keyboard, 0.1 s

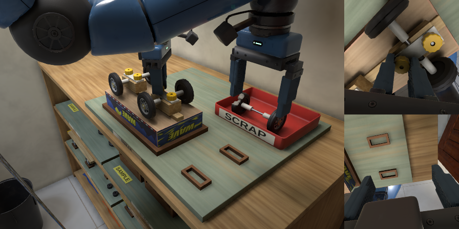R 153 232 434, 0 100 0, 60 0 -80, 94. L -43 302 645, 1 100 1, -25 1 -97, 25. Base. Camera 1248, -2 52 86, 100 3 0

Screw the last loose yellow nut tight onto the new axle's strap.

L> e12 x6
